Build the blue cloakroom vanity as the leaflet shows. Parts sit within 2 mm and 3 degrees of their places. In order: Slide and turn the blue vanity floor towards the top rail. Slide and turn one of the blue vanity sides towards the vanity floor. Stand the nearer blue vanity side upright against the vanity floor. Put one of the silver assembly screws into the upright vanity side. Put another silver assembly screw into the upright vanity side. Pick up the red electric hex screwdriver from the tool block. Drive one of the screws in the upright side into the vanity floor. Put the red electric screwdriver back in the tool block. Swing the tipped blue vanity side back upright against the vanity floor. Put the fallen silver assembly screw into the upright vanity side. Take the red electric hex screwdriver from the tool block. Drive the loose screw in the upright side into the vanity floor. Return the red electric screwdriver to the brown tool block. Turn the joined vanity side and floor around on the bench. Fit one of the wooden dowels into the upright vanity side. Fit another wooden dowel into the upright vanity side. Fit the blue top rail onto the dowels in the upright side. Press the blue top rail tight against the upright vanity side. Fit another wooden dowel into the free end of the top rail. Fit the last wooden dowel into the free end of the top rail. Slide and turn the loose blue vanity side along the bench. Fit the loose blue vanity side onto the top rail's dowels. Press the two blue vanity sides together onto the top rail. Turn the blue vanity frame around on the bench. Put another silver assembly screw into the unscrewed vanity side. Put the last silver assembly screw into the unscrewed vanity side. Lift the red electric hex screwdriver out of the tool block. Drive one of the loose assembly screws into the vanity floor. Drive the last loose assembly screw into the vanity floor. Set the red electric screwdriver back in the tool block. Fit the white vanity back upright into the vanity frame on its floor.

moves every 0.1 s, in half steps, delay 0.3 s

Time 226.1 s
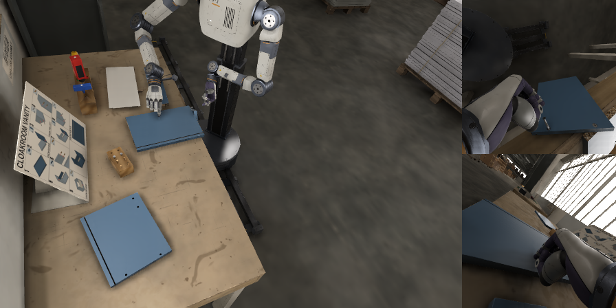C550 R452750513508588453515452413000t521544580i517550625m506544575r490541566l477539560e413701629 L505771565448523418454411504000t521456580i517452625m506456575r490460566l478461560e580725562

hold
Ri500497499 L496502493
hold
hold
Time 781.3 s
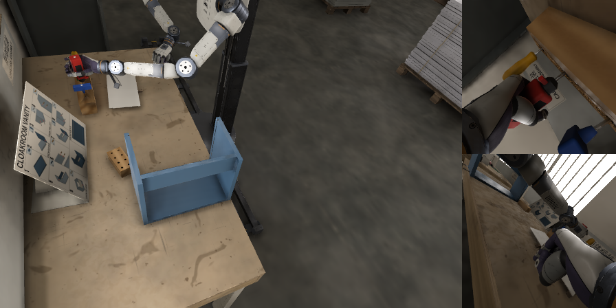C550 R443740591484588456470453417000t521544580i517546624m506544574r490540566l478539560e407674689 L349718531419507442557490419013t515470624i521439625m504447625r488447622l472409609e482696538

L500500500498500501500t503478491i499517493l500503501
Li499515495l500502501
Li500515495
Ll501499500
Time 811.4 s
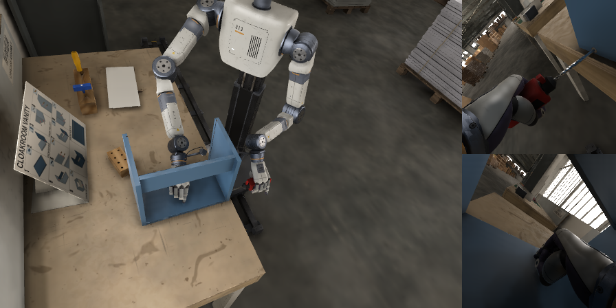C550 R495750395507588454514453413000t521544580i516552625m506543574r490540566l478539560e461680504 L572765423501599486468514594002t514466622i521444623m505454621r488450620l471408608e618723515

Ri498500499 L494498494496502498500i499510497r500501500l500498499
Ri498500499 L497500495496502498500
Ri498500499 L498500494496502498500
Ri498500499 L498500494497502499500
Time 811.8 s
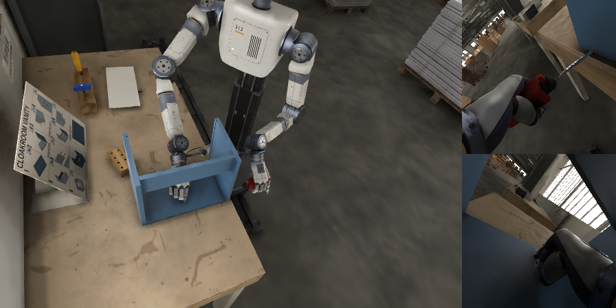C550 R495750395507588454514453413000t521544580i517551625m506543574r490540566l478539560e461680504 L572765424501599487467512594002t514466622i522444623m505454621r488450620l471408608e618723515

Ri498500499 L500500496499502498500
L501502494499502498500
L504502495498502501500
L508502497
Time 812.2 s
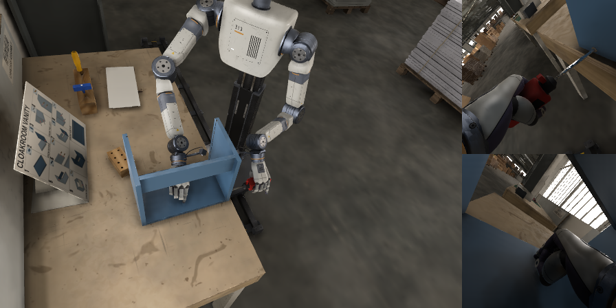C550 R495750394508588454514453413000t521544580i517551625m506543574r490540566l478539560e461680504 L572764424500599489468510594002t515465622i521443623m505454621r488450620l471409608e618723515

L513502499497500499500
L516504499t500479492l501497499
hold
L505504497
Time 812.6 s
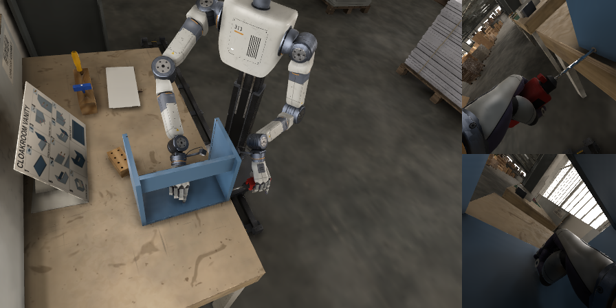C550 R495750394508588454514453413000t521544580i517551625m506543574r490540566l478539560e461680504 L572764424500600490468509594002t516465622i521442624m505454621r488450620l471409608e619723515

Ri498499499 L500504493498502501500t501480493l500497498
hold
hold
hold
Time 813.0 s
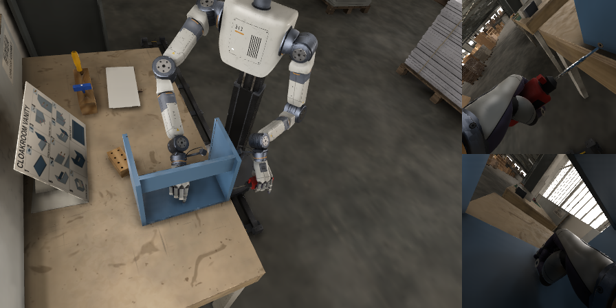C550 R495750395507588454514453413000t521544580i517551625m506543574r490540566l478539560e461680504 L574764425500599489468511594001t515464622i522443624m505454621r488450620l472405607e621723516

R500538500 L510504496
R500528500 L521504503
R500514500 L530504517
R499498503 L529502531e536488531
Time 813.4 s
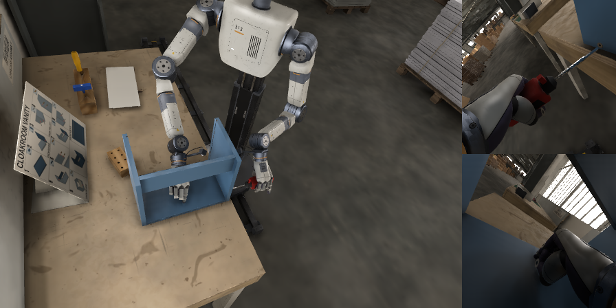C550 R495750395507589454514454413000t521544580i517551625m506543574r490540566l478539560e461680504 L575764425500599488468511594001t515464622i522443624m505454621r488450620l472406607e622722517

R496480509 L512502549e526490541
R491466520i498500499 L491500565e509492548
R474468549i499501500e438458522 L473502577e495494555
R457482582i500501500e418470550 L468502580e490494556
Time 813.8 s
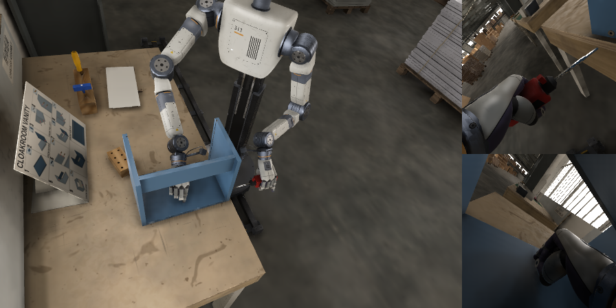C550 R494749395507590456515456411000t521544580i517548624m506543574r490540566l478539560e458675503 L581765431500599489468511594001t515464622i522443624m505454621r488450620l472406607e628721523

R447494600i500501500e411482568 L465502579e497494547
R449498599i500501500e420490575 L466502574e510492527
R459510578i500501500e444502564 L473502555e509494514
R474520552i500501500 L481502533500500500500e501496509
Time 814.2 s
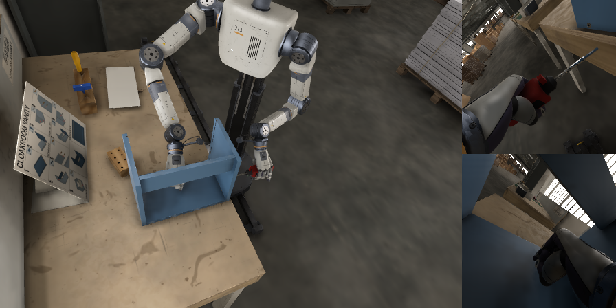C550 R487744409507590456514456411000t521544580i518546624m506543574r490540566l478539560e443669511 L575765446500599489468511594001t515464622i522443624m505454621r488450620l472406607e627720534

R488530526i500501500 L488502515
R496532509 L493502504
R499532503i500501500
R500526504
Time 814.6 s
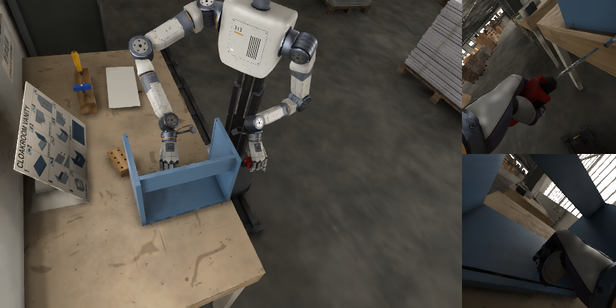C550 R481747421507590456515456411000t521544580i518545623m506543574r490540566l478539560e435670521 L570766455500599488468511594001t515464622i522443624m505454621r488450620l472406607e628719536

R499530506i500501500
R499538506
R499544506i499501500
R500548504
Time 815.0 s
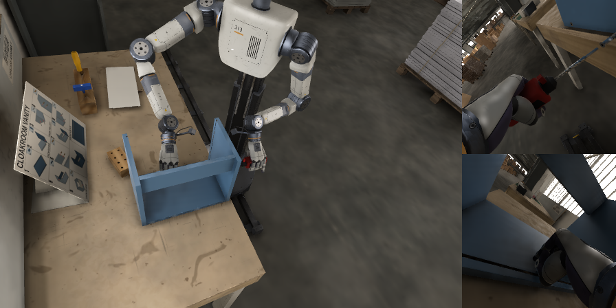C550 R481750421507589455514455412000t521543580i518546624m506543574r490540566l478539560e436674523 L570766455500599488468511594001t515464622i522443624m505454621r488450620l472406607e628719536

Ri499501501 Lr500502499l499497499
Ri500501501
Ri499502501 Ll499496498
Li499511497l499496498
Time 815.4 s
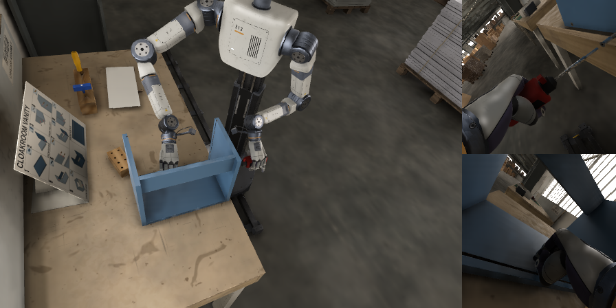C550 R481750422508589454514453413000t521544580i517548624m506543574r490540566l478539560e437676524 L570766456500599488468511594001t514464622i522443624m505454621r488450620l472405607e628719536

hold
R499548498i500499500
hold
L497500492t501480494i499512496l500497498
hold
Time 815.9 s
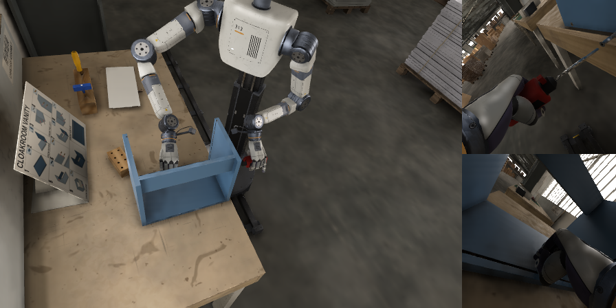C550 R481750422508588454514453413000t521544580i517550625m506543574r490540566l478539560e437676524 L570766456500599488468512594002t514464622i522442624m505454621r488450620l471401605e628719536

hold
hold
L495502492t502479492l500498499
L491502489
L490500488
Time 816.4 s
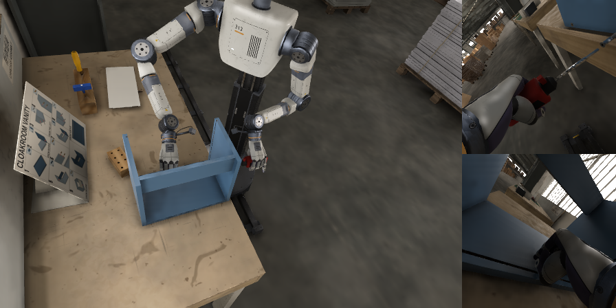C550 R481750422508588454514453413000t521544580i517549625m506543574r490540566l478539560e437677524 L571765456500599488468512594002t514465623i522442624m505454621r488450620l471401605e628719536

L490500488
L491502489
L491502489
Ri500499499 L491502489e501502490
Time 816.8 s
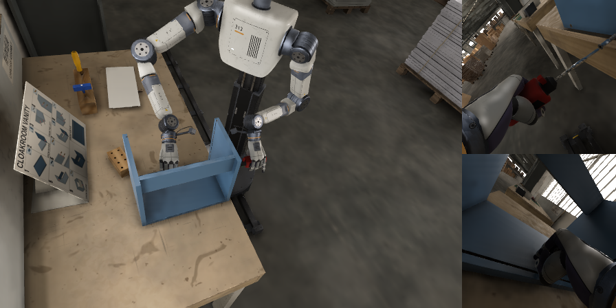C550 R481750422508588454514453413000t521544580i517549625m506543574r490540566l478539560e437677524 L569765455500599488468512594002t514464622i522442624m505453621r487450620l471400605e627719536

L492502491e505502482
R499546498i500498499 L492502491
Ri500498499 L492500491
L492500491
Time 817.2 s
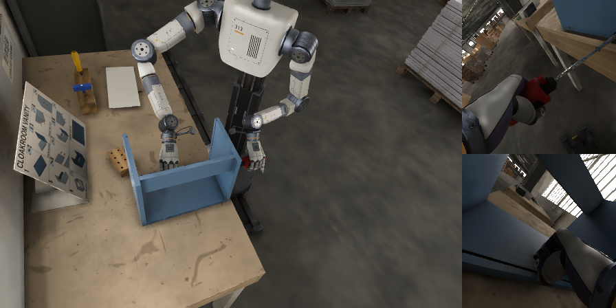C550 R481750422508588454514453413000t521544580i517549625m506543574r490540566l478539560e437677524 L568765454500599488468512594002t514464622i522442624m505453621r487450620l471400605e626720534

hold
Ri500499499 L496502493
Ri500499499
Ri500500499
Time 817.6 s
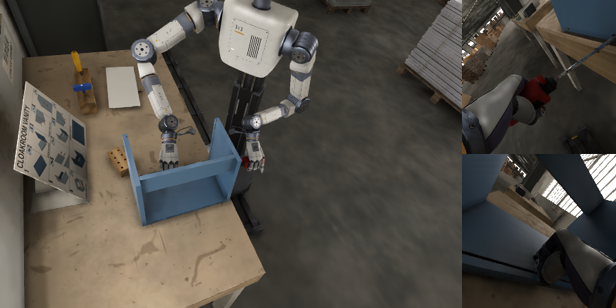C550 R481750422508588454514453413000t521544580i517548624m506543574r490540566l478539560e437676524 L567765454500599488468512594002t514464622i522442624m505453621r487450620l471400605e626720533

Ri500501500
L493502493i499513495
Ri500502500 L490502492
L485502491
Ri499502500 L482500490
Ri499503500 L481500488e495504482
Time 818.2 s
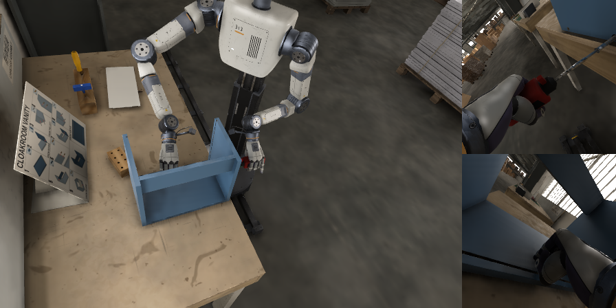C550 R481750422507588454514453413000t521544580i517548625m506543574r490540566l478539560e437676524 L567765454500599488468511594001t513464622i522443623m505453621r487449620l471400605e626720533

L478500488e498504478
Lt506475489i499512496r501502500l501502501
Ri500502500 L478498488
Ri500502500 L481498488
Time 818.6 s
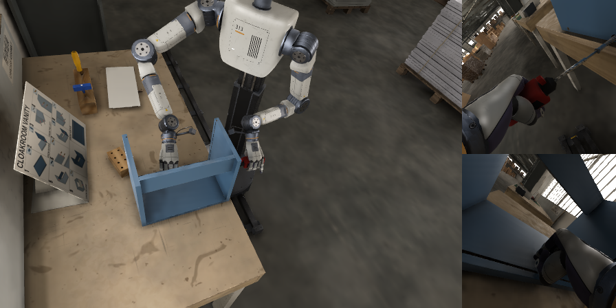C550 R481750422507588454514453413000t521544580i517550625m506543574r490540566l478539560e437676524 L567765454499599488467511594001t512465622i521444623m505453621r487449620l471400605e626720531

L481498488
Ri500501500
Lr500501499l500502501
hold
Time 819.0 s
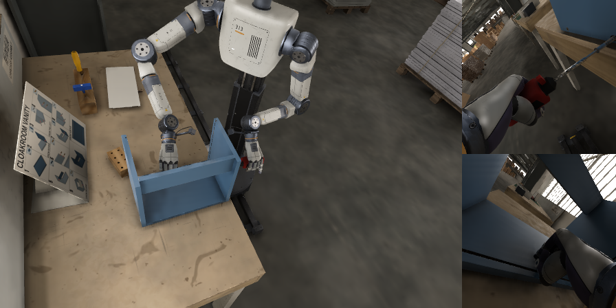C550 R481750422507588454514453413000t521544580i517551625m506543574r490540566l478539560e437677524 L566765454499599488468511594000t513464621i521443623m504453621r488449621l472401605e626720531

L484498489
hold
hold
hold
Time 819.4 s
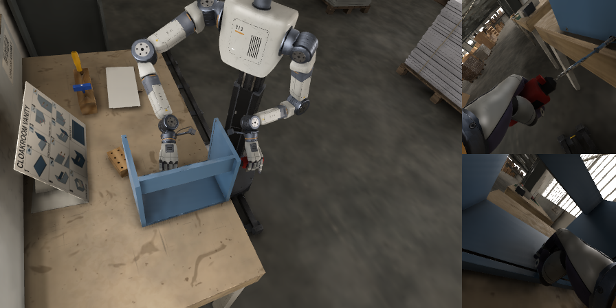C550 R481750422507588454514453413000t521544580i517551625m506543574r490540566l478539560e437677524 L566765453499599488468511594000t513464621i521443623m505453621r488449620l471402606e626720530

hold
Ri500500499 L487498491
L486498492
L485498491
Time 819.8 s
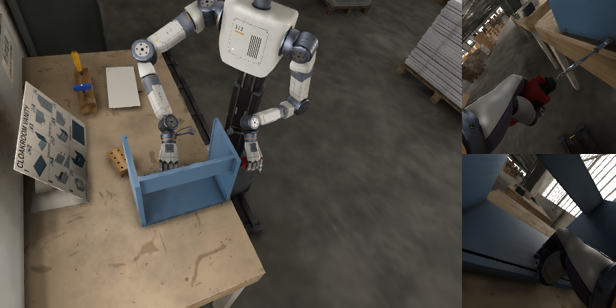C550 R481750422507588454514453413000t521544580i517551625m506543574r490540566l478539560e437677524 L565765453499599489468510594000t514464621i521443623m505453621r488449620l472403606e625721530

hold
L486498490
hold
L487498491
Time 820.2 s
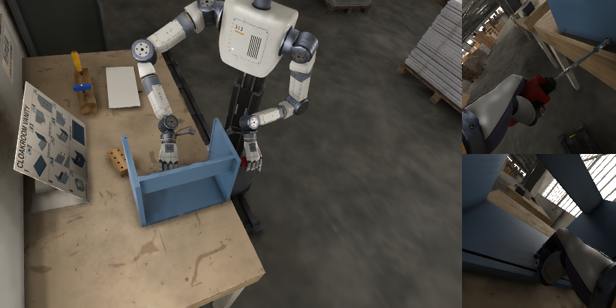C550 R481750422507588454514453413000t521544580i517551625m506543574r490540566l478539560e437677524 L564765453499599489468510594000t514464621i521443623m505453621r488449620l472403606e624721530

L487498491
Ri500499499 L486498490
hold
Lt503476491l501500500
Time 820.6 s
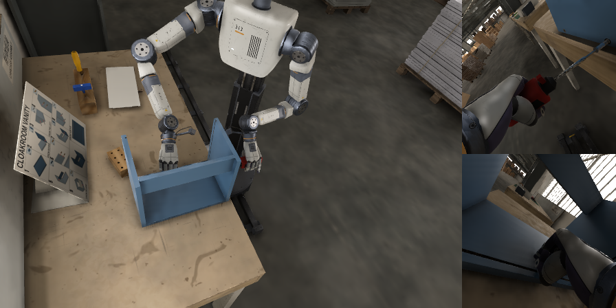C550 R481750422507588454514453413000t521544580i517551625m506543574r490540566l478539560e437677524 L564765453499599490467510594000t514464621i521443623m505453621r488449620l472403606e624721530

hold
Ri500499499
Ri500499499
Ri500499499 L492500491
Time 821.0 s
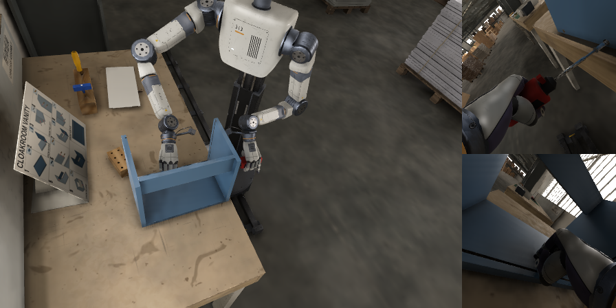C550 R481750422507588454514453413000t521544580i517551625m506543574r490540566l478539560e437677524 L563765453499599490467509594001t514464621i521443623m505453621r488449620l472403606e623721530

Ri500499499
Ri500499499
Ri500499499
Ri500499499 L492500491
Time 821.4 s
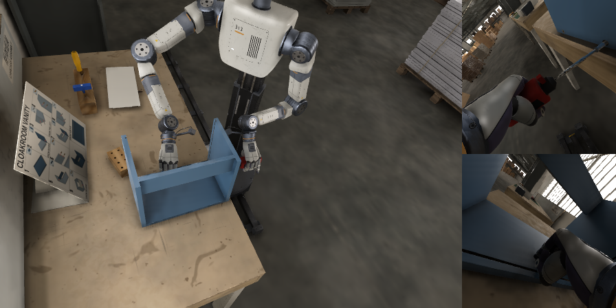C550 R481750422507588454514453413000t521544580i517551625m506543574r490540566l478539560e437677524 L563765453499600490467509594001t514464621i521443623m505453621r488449620l472402606e623721529

L489500490e501502490
L486498490e504502481
L485498488e506502475
L484498489t503476490r500500501e504502476
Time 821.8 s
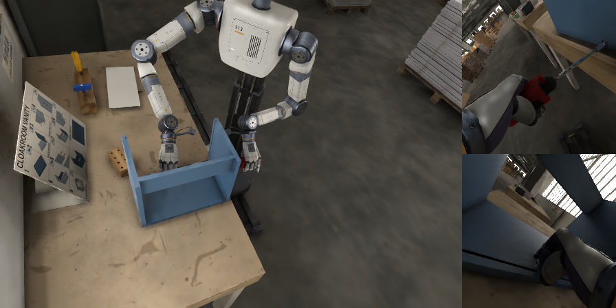C550 R481750422507588454514453413000t521544580i517551625m506543574r490540566l478539560e437677524 L563765453499600490467509594001t514464621i521443623m505453621r488449620l472402606e623722529

L483500487e498502482
L483498487
Ri500498499 L481498488
Lr500499500l500499500
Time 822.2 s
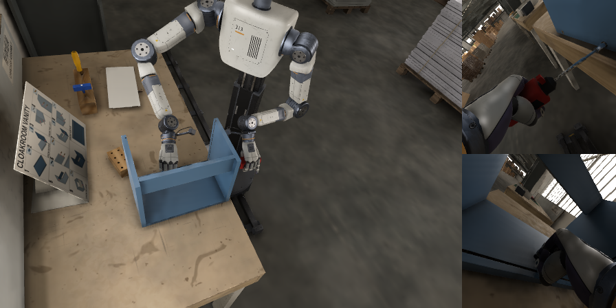C550 R481750422507588454514453413000t521544580i517551625m506543574r490540566l478539560e437677524 L562765453499599490467509594000t513464621i521443623m505453621r488448621l472402606e625722525

L481498488
Lt506476491r500501499l500502501
Lr500503498
hold
